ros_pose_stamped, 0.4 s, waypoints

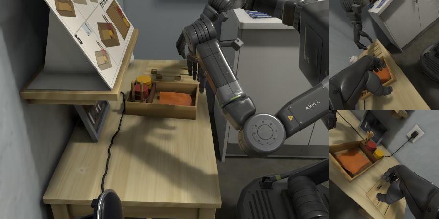R 481 -225 138, 0 0 -100, 98 20 0, 45, tips 15 17 125, 21 77 125, 4 77 125, -12 78 121, -28 80 109. L 456 48 153, 0 0 -100, 10 99 0, 60, tips 15 -9 124, 21 -84 125, 4 -84 125, -13 -85 122, -27 -87 109. Base. Camera 542 985 641, 3 -85 -53, -100 -4 0
right_pose: {position: {x: 0.4812, y: -0.2254, z: 0.1381}, orientation: {x: 0.631, y: 0.776, z: 0.000, w: 0.001}}
right_gripper: {position: 0.0452}
right_thumb: {thumb_x: 0.0151, thumb_y: 0.0165, thumb_z: 0.1246}
right_index: {index_x: 0.0210, index_y: 0.0769, index_z: 0.1255}
right_middle: {middle_x: 0.0039, middle_y: 0.0767, middle_z: 0.1250}
right_ring: {ring_x: -0.0123, ring_y: 0.0775, ring_z: 0.1214}
right_little: {little_x: -0.0280, little_y: 0.0797, little_z: 0.1091}
left_pose: {position: {x: 0.4563, y: 0.0483, z: 0.1529}, orientation: {x: 0.050, y: 0.999, z: 0.002, w: 0.002}}
left_gripper: {position: 0.0599}
left_thumb: {thumb_x: 0.0148, thumb_y: -0.0091, thumb_z: 0.1244}
left_index: {index_x: 0.0211, index_y: -0.0841, index_z: 0.1255}
left_middle: {middle_x: 0.0040, middle_y: -0.0838, middle_z: 0.1253}
left_ring: {ring_x: -0.0125, ring_y: -0.0847, ring_z: 0.1218}
left_little: {little_x: -0.0273, little_y: -0.0869, little_z: 0.1095}
base: {forward: 0.0000, left: 0.0000, turn_left: 0.000}

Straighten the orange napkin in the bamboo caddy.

finished: true
